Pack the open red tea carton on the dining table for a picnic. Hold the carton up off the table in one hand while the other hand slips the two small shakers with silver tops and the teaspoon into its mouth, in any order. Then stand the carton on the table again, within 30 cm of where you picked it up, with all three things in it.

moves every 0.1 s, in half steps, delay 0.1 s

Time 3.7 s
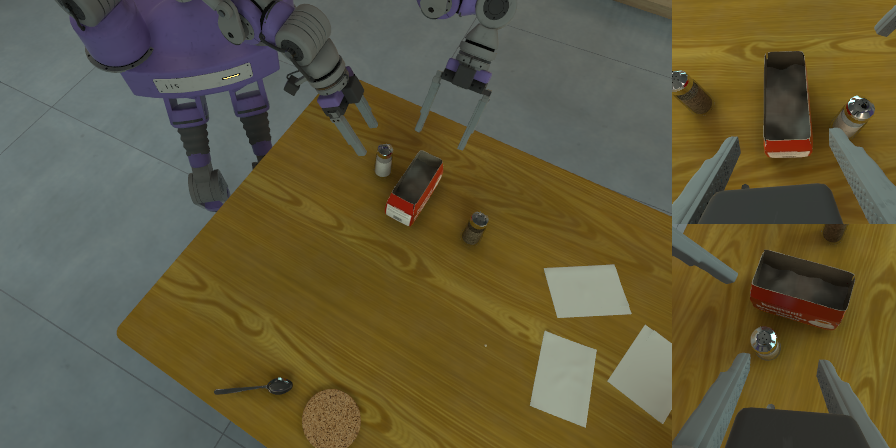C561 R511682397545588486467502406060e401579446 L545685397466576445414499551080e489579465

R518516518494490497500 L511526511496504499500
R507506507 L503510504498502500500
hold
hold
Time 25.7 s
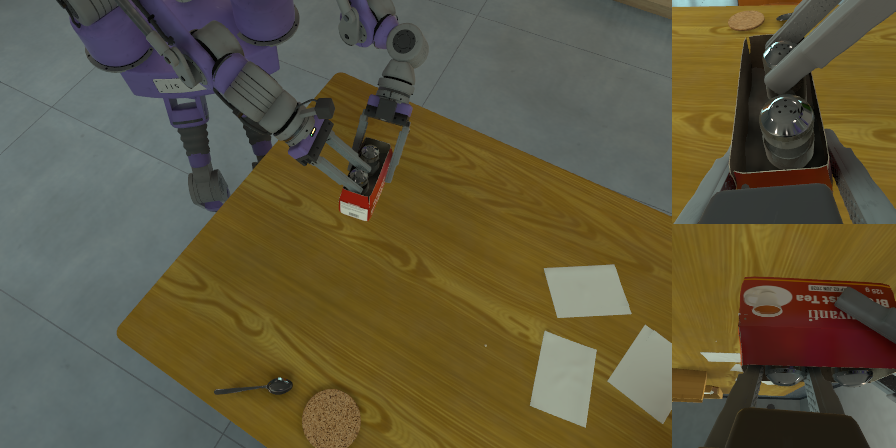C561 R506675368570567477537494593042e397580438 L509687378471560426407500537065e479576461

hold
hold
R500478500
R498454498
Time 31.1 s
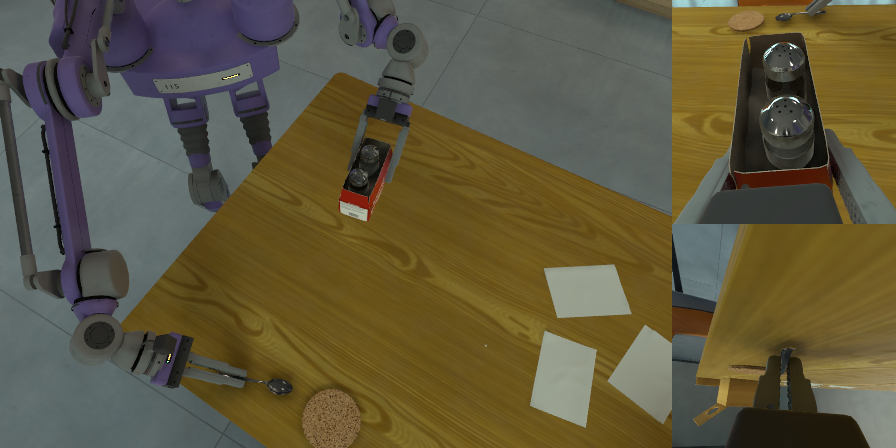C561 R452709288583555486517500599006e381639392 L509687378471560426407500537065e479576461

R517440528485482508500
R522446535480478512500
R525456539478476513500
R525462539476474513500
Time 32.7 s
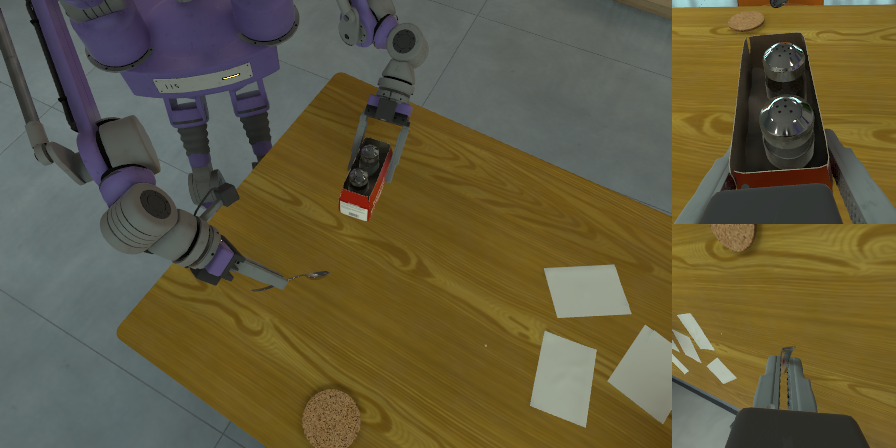C561 R472672320561579496442547566006e391597413 L509687378471560426407500537065e479576461

R529464544478474513500
R529464544478476513500
R529466542476476513500
R529466542476474515500
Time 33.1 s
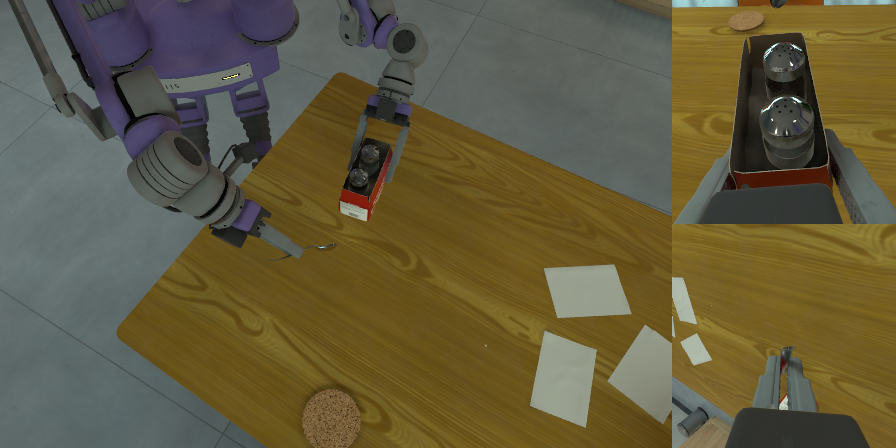C561 R479664329553584494426550545006e393590421 L509687378471560426407500537065e479576461

R531466544478474515500
R531466544478474513500
R531466544478474513500
R531468544478474513500
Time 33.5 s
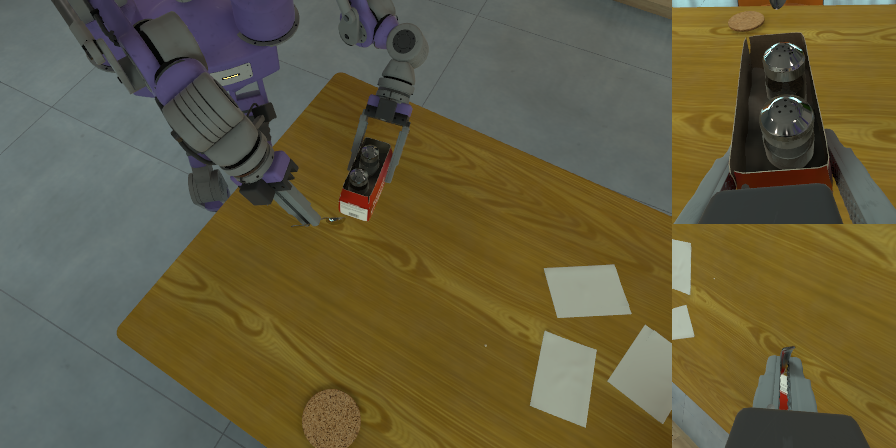C561 R485657339545588488414547520006e395585428 L509687378471560426407500537065e479576461

R532468546478474513500
R534468547476476513500
R534470547476476513500
R536474551478474513500
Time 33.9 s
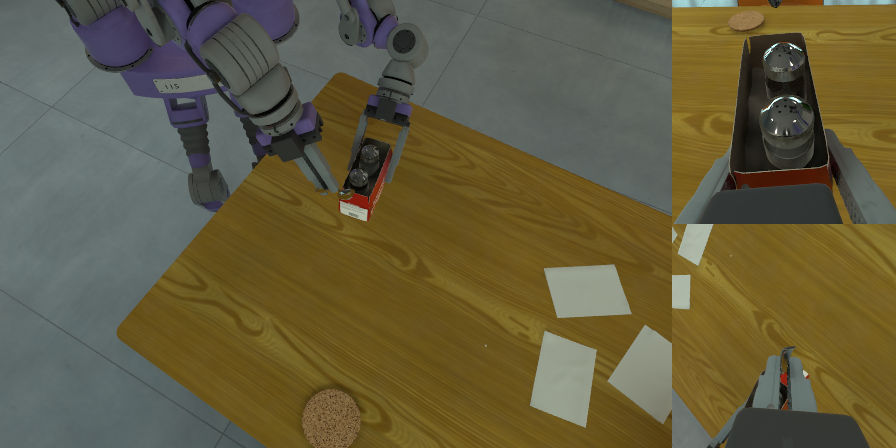C561 R492651347540590482408540498006e396581435 L509687378471560426407500537065e479576461

R540478553478474513500
R543490558478476513500
R543500560480478514500
R536504549485484510500
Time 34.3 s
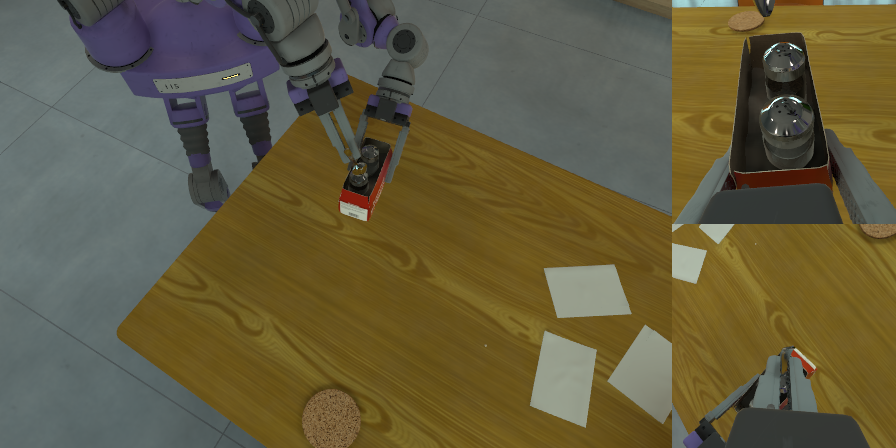C561 R501645360534590472408526471006e398579441 L509687378471560426407500537065e479576461

R526506534491488505500
R512506518
hold
R500500502500500500500
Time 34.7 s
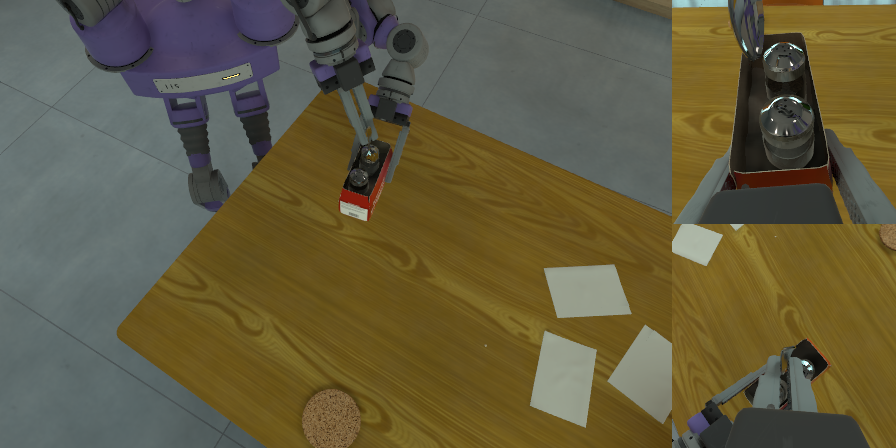C561 R507647368532589468410519461006e400579444 L509687378471560426407500537065e479576461

hold
R500502500
R503518504498502502500
R505536509496504501500
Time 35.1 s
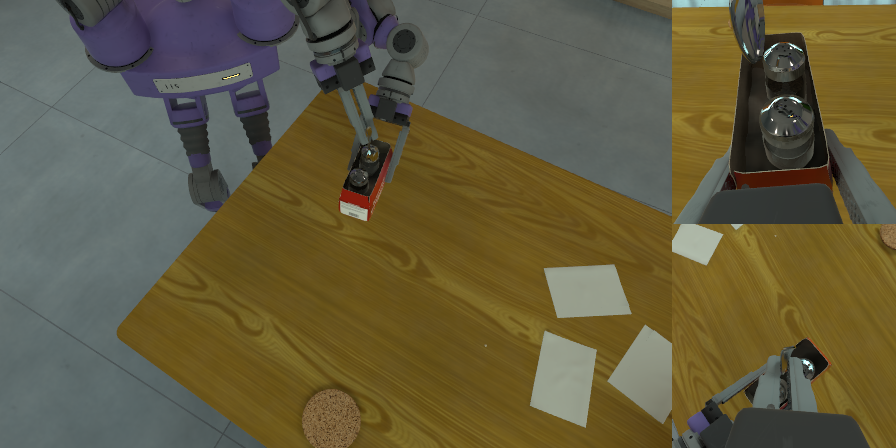C561 R507647368532589468410519461006e400579444 L509687378471560426407500537065e479576461

R508550513498504502500
R508558513
R511566511504498502500
R513568512506496503500
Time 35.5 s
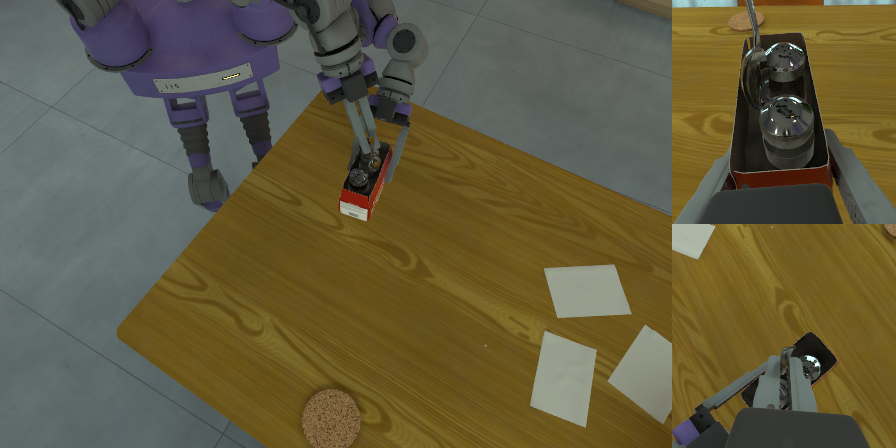C561 R509657371530589466409517463006e402580444 L509687378471560426407500537065e479576461

R511556509506496503500
R507540507504498502512
R503522504
hold
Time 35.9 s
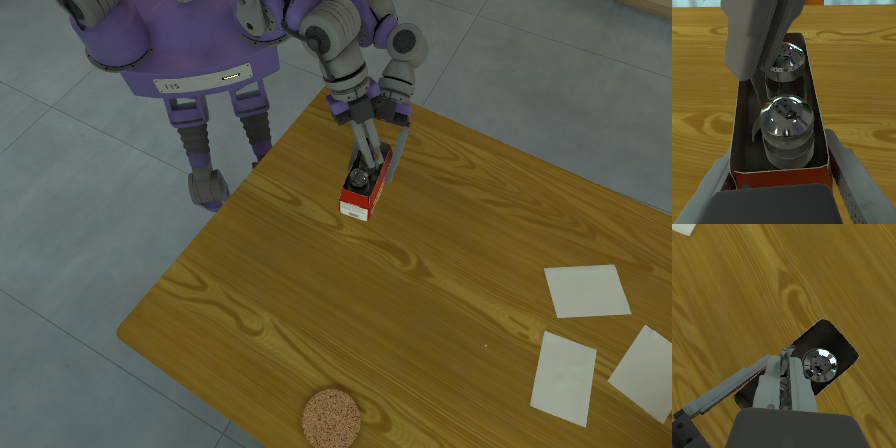C561 R511670373529591470409516461006e407584442 L509687378471560426407500537065e479576461

hold
hold
hold
R496482503
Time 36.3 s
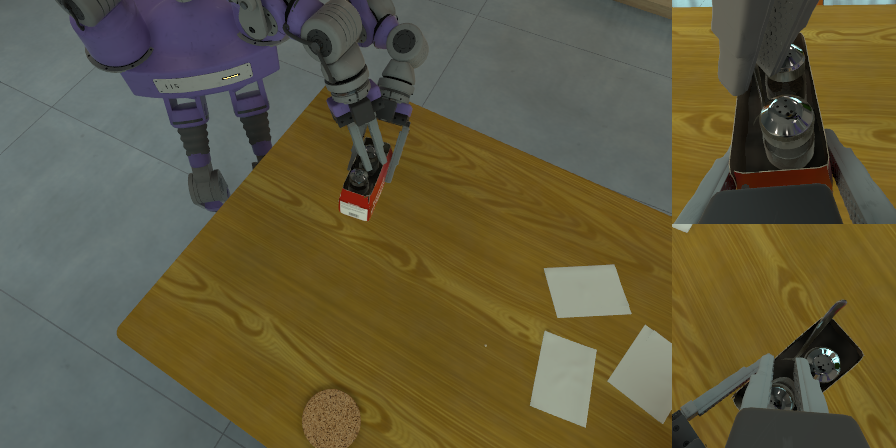C561 R511670373529591470409516461018e407584441 L509687378471560426407500537065e479576461

R491462507
R486438512
R484422518500500500540 L500500500
R484416518500500500540 L500510498500504500500
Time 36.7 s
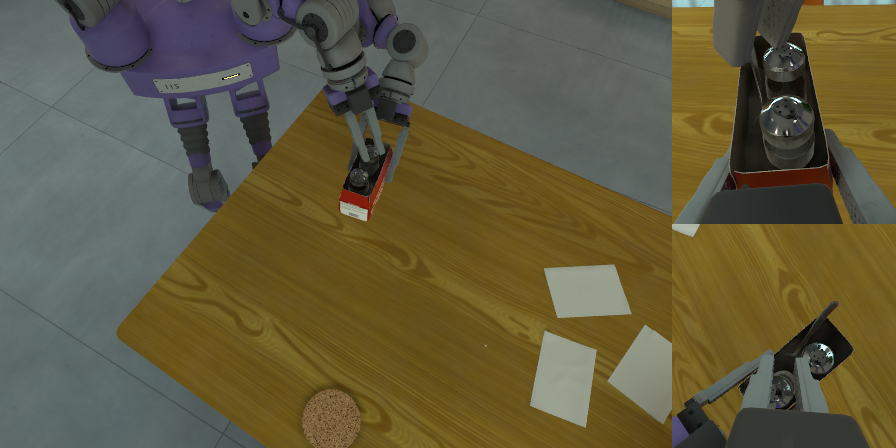C561 R510662374529591470409516461018e404581443 L509687378471560426407500537065e479576461

R484422516500500500540 L501522494500508500500
R486440512500500500540 L502536488500512502500
R491460507500500500540 L502548484500514502500
R496480503500500500534 L502552486500512500500
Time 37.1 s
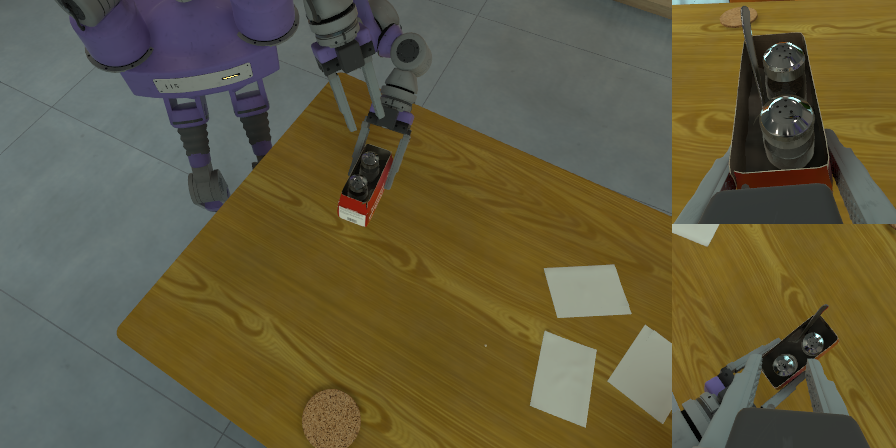C561 R506646378529591470409516461046e398576447 L509692377466560428409500542065e483580457

L499552490500510500500
L499542494500508500500
L500530498
L500520500
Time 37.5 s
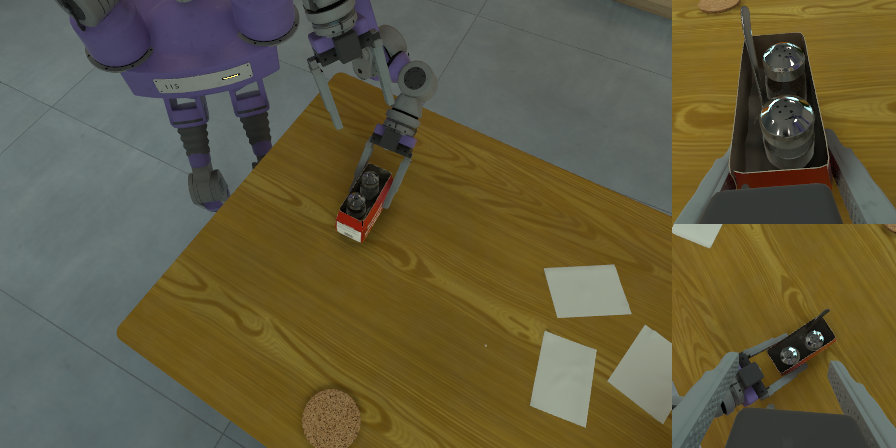C561 R506643379529591470409516461080e397576448 L509704374461560431413499549065e491589450

L500514502500500500515
L500508502
hold
L500500500
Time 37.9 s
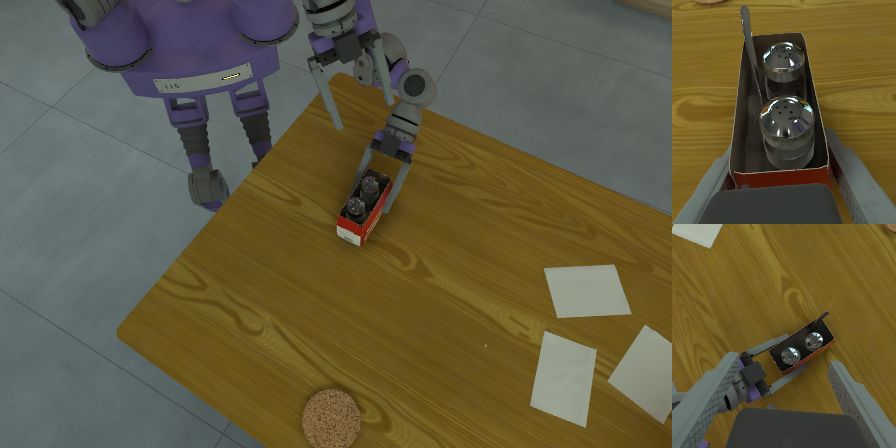C561 R506643379529591470409516461080e397576448 L509707374460560431413499549073e493592448

hold
hold
L507490511
L515476526
L525462543
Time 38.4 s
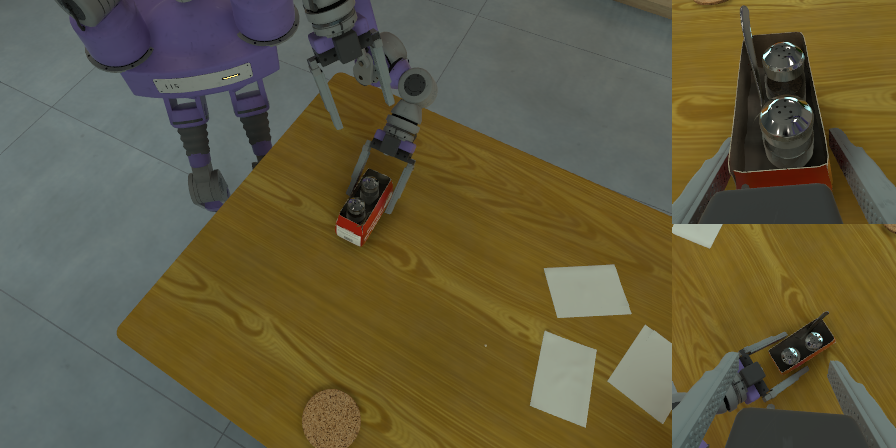C561 R506644379529591470409516461080e397576448 L510706375460561431413499549080e493591449

R500500500 L531452554
L537446561
L536444565
L534446563
